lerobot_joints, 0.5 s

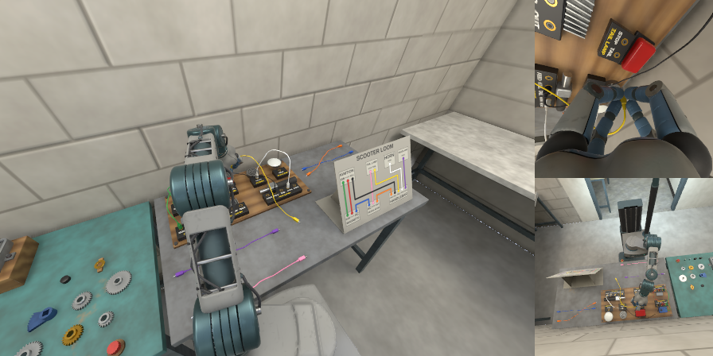R joints -62 75 31 77 14 42 -9, 679 -40 1011, 42 -27 -87, 86 -20 48, 13, tips 0 -13 156, 14 0 155, 0 19 157, -19 0 157. Torso joints 576. Base. Head -28 42. Camera 14 124 1555, 65 -34 -67, -46 -89 0
{"j1.pos": -62.4, "j2.pos": 75.2, "j3.pos": 31.2, "j4.pos": 77.1, "j5.pos": 13.7, "j6.pos": 42.4, "j7.pos": -8.9, "grip.pos": 8, "thumb_x.pos": 0.0, "thumb_y.pos": -13.1, "thumb_z.pos": 156.4, "index_x.pos": 14.0, "index_y.pos": 0.0, "index_z.pos": 155.4, "middle_x.pos": 0.0, "middle_y.pos": 18.8, "middle_z.pos": 157.4, "ring_x.pos": -18.6, "ring_y.pos": 0.0, "ring_z.pos": 157.1, "t1.pos": 576.1, "forward.pos": 0.0, "left.pos": 0.0, "turn_left.pos": 0.0, "pan.pos": -27.7, "tilt.pos": 42.4}

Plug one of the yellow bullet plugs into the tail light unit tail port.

{"j1.pos": -71.4, "j2.pos": 75.7, "j3.pos": 40.3, "j4.pos": 82.1, "j5.pos": 25.7, "j6.pos": 23.7, "j7.pos": -12.8, "grip.pos": 0, "thumb_x.pos": 0.0, "thumb_y.pos": -13.1, "thumb_z.pos": 156.4, "index_x.pos": 14.0, "index_y.pos": 0.0, "index_z.pos": 155.4, "middle_x.pos": 0.0, "middle_y.pos": 14.3, "middle_z.pos": 155.5, "ring_x.pos": -14.1, "ring_y.pos": 0.0, "ring_z.pos": 155.6, "t1.pos": 575.9, "forward.pos": 0.1, "left.pos": 0.0, "turn_left.pos": 0.0, "pan.pos": -27.7, "tilt.pos": 42.4}
